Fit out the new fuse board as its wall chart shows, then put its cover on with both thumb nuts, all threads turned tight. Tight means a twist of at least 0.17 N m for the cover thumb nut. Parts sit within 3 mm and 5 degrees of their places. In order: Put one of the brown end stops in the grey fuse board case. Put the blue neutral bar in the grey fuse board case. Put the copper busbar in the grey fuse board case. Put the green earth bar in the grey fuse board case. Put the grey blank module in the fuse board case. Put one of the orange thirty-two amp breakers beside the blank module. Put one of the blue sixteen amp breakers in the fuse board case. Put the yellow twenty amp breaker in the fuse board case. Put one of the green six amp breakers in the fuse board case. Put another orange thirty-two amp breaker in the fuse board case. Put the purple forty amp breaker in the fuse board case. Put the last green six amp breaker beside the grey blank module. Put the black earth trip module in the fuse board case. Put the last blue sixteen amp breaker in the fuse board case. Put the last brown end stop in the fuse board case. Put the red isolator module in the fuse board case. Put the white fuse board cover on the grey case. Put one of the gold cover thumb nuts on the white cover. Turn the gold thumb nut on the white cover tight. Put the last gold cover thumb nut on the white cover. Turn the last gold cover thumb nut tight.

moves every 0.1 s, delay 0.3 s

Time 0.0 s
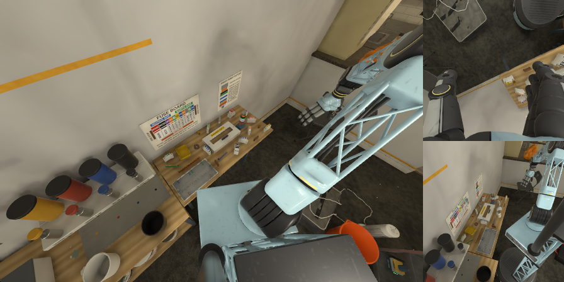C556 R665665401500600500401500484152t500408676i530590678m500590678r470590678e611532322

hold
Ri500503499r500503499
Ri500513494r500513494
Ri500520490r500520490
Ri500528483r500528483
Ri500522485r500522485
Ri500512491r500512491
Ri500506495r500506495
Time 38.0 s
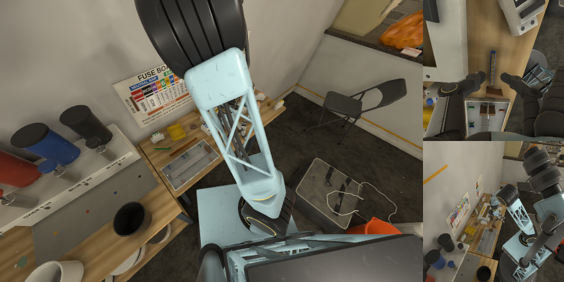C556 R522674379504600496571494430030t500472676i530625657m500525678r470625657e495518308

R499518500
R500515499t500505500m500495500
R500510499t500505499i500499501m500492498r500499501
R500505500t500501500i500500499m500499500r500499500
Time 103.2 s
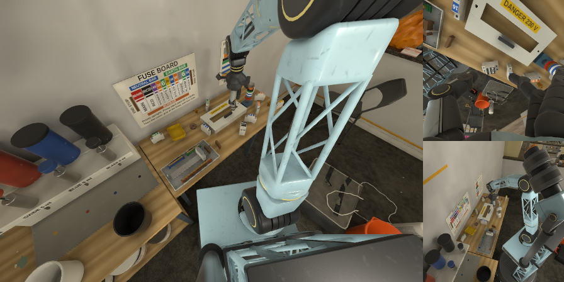C556 R536634406511599497540498591066t500455676i530625657m500544678r470625656e538507309

R545500551503525501500
R545501551503525501500
R544501551503525501500
R544501552503525501500
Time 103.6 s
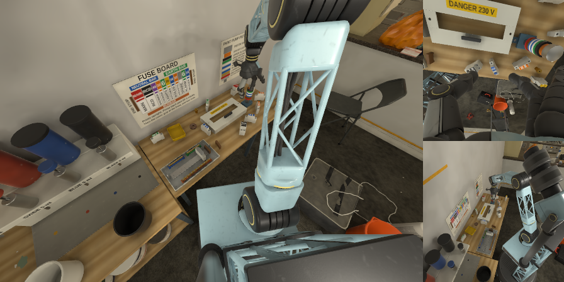C556 R554634428507600495571498571066t500455676i530625657m500544678r470625656e540515327

R544501551504525501500
R544503550504525500500
R540512546503523500500
R535524540503519500500
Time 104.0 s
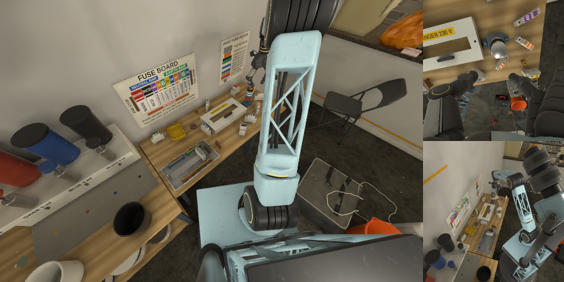C557 R572634449504600496591498541066t500455676i530625657m500544678r470625656e545527346

R524537528503513500500
R513544516502508499500
R505547506
R501546502
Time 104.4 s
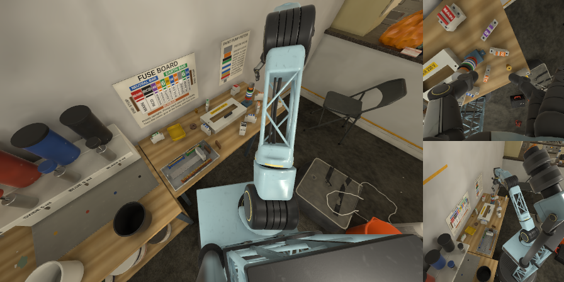C557 R589639468502600498600498509066t500455676i530625657m500544678r470625656e552544363

R500535499501500500500
R499523499
R499511500
R499505500
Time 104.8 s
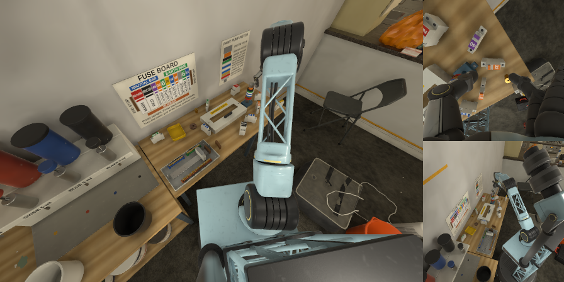C557 R593657473503600499600497501066t500455676i530625657m500544678r470625656e554553370

hold
R500500499
hold
hold
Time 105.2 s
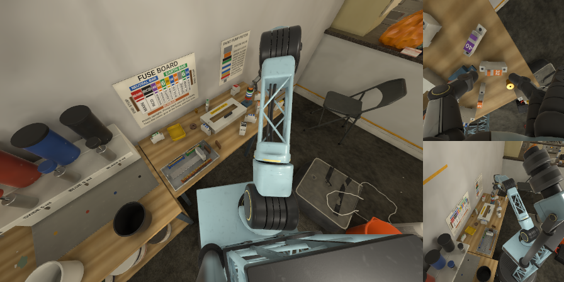C557 R593664473503600500600497501066t500455676i530625657m500544678r470625656e554555371

R500507499t500504500m500496500
R501514499t500505500m500495500
R501517499t500505500m500495500
R501514499501500500500t500505500m500494500
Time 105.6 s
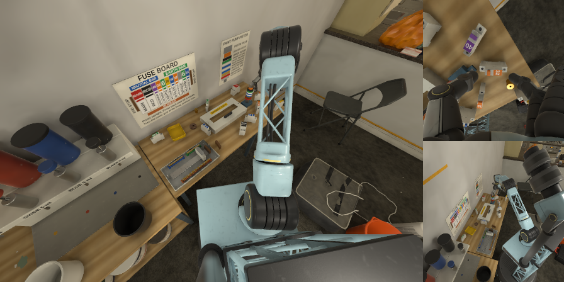C556 R593664473503600500600497501066t500455676i530625657m500544678r470625656e554555371

R500508499t500505500m500494500
R500504500t500505500m500494500
Rt500505500m500494500
Rt500506500m500494500
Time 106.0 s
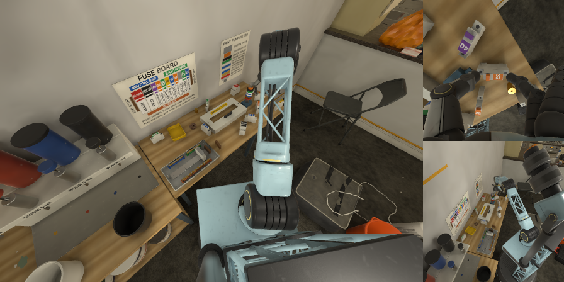C556 R593670472503600500600497501055t500460676i530625657m500538679r470625656e554557372

Rt500506500m500494500
Rt500506500m500499500
Rt500514496i500498502m500478493r500496503
Rt500528489i500495504m500457480r500493506
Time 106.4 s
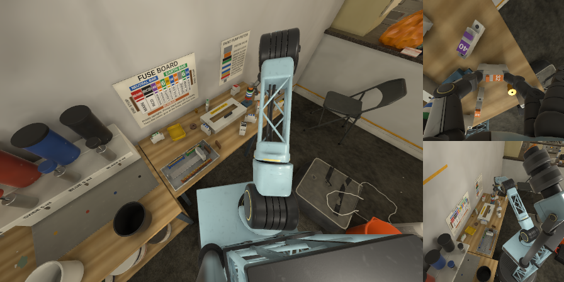C556 R593671473503600501600497501042t500466676i530625657m500531679r470625656e554557373

Rt500538482i500491507m500442466r500493506
Ri500492506r500492506
R500498499t500537483i500492506m500442466r500492506
R500492500i500492505r500492506
R500482500i500492505r500492505
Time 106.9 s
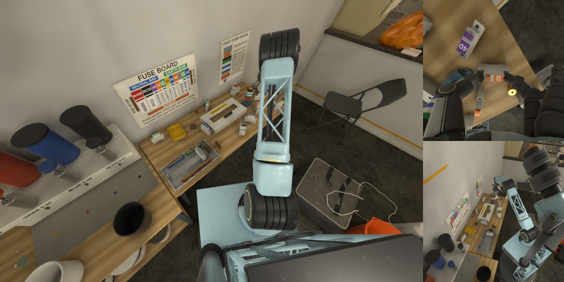C556 R593671473503600501600497501038t500469675i530618663m500530678r470619662e554557373

R500466500i500492505r500492505
R500453500i500492505r500492505
R499443499i500492505r500492505
R498441496499498500500i500491504r500492504
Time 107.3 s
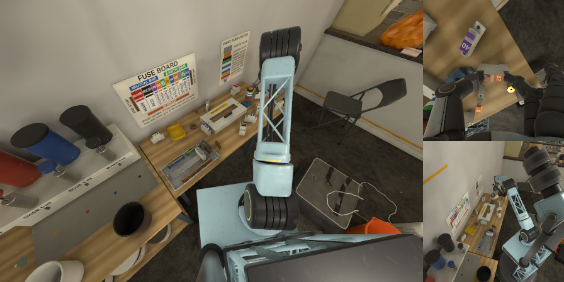C557 R593666472503600501600497501037t500470675i530608669m500530678r470609669e554556372

R492445485499494500500
R486452473500489500500i500495502r500496502
R477467460500483500500r500496501
R472482452500480500500
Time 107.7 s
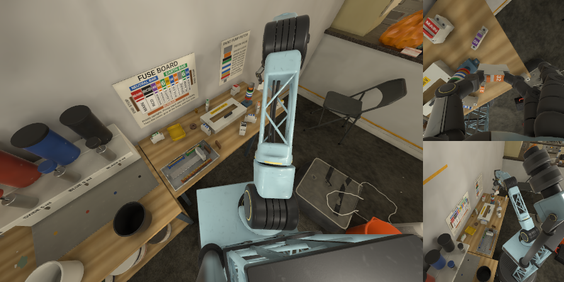C556 R592643471503600501600497503037t500470675i530598675m500530678r470599674e553548366

R467494448499477500500
R465497445499476500500
R463499444499475500500
R462500444499475500500
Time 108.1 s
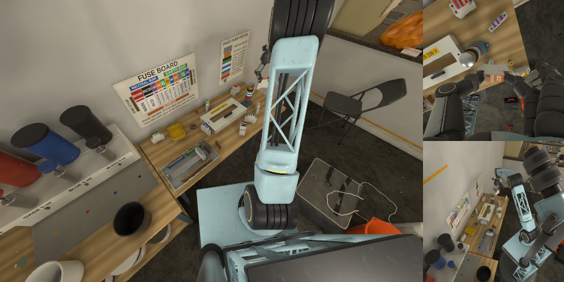C557 R583632454503600502596497527037t500470675i530595676m500530678r470594676e549531350

R461499445499475500500
R461499445499475500500
R460499446499475501500
R458499447498475501500
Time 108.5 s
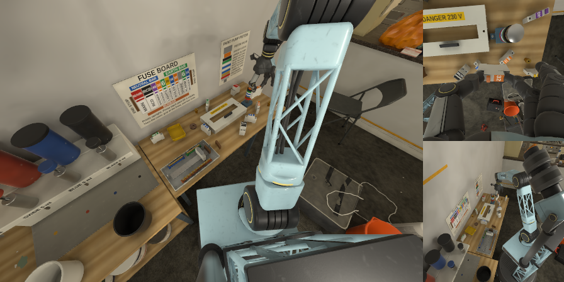C556 R568632431502600503580496560037t500470675i530595676m500530678r470594676e545516329

R457499449499475500500
R456499449499475500500
R456499450499475500500
R455499451499475500500
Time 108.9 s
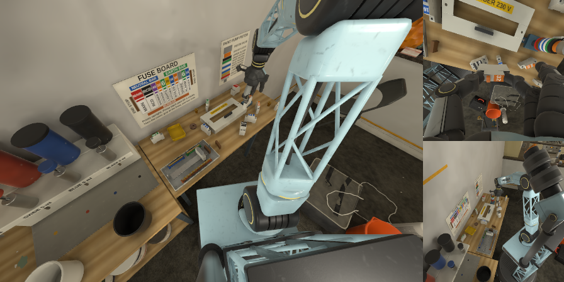C556 R551632409501600503553497584037t500470675i530595676m500530678r470594676e544507309

R454499452499475500500
R453499452499475501500
R452499453498475501500
R451499455498475501500
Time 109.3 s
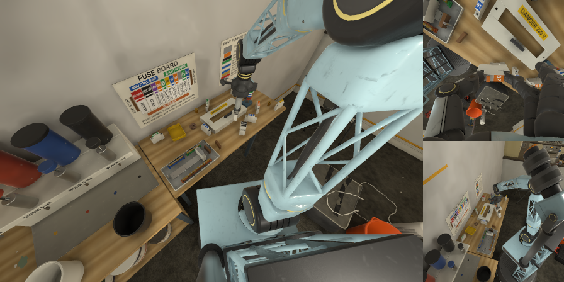C556 R533632388501600504520496598037t500470675i530595676m500530678r470594676e543502290

R449499456499475500500
R449500456499475500500
R448500457499475501500
R448501459499476501500
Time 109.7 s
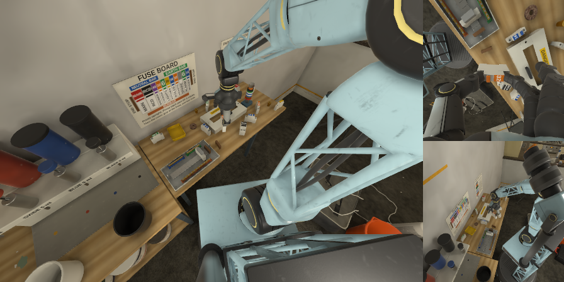C556 R513632368500600503483497598037t500470675i530595676m500530678r470594676e544500276

R450507462499478501500
R455517466499480501500
R466530477499485501500
R478538486499491501500
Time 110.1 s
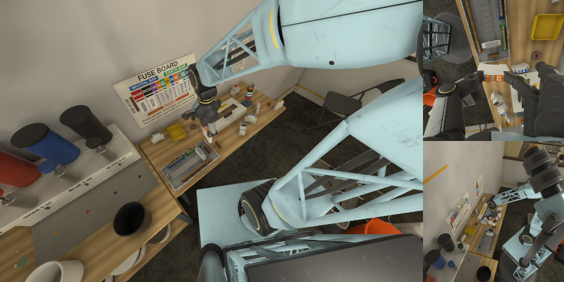C556 R492632350500600504450497586037t500470675i530595676m500530678r470594676e545500267

R489541494499496501500
R495540498
R499540500
R500539500
